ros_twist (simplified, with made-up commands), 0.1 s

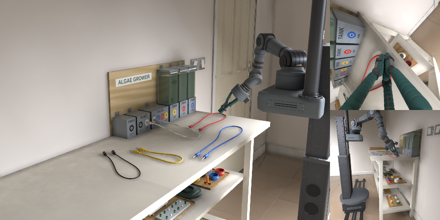R 558 -346 885, 63 21 -74, -7 -94 -32, 5. Base. Camera -341 1592 1414, 55 -80 -24, -83 -56 -1

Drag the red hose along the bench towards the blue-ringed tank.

twist: {linear: {x: 0.000, y: 0.000, z: 0.000}, angular: {x: 0.00, y: 0.00, z: 0.00}}
gripper: {position: 0.027}
cmd_vel: {linear: {x: 0.000, y: 0.000}, angular: {z: 0.00}}
